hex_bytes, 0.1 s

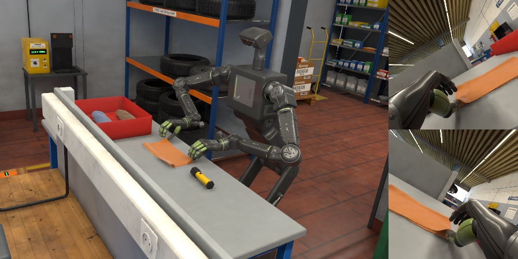R -91 786 1923, -50 69 -52, -59 -71 -38, 22, tips 15 28 124, 21 65 125, 4 66 125, -12 66 122, -28 68 109. L 56 787 1708, -68 70 -21, 61 70 38, 22, tips 15 -29 124, 21 -66 125, 4 -66 125, -13 -66 121, -27 -68 109. Base. Camera 1670, 3 36 93, 100 -8 0

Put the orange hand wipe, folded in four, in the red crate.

8077EE7BD8437FA802BF48007F180080081880080081A80080080E8008008198008088087C97C08097F0BFA80080F8008007ED8008007E98008007E88008017E8800800800800
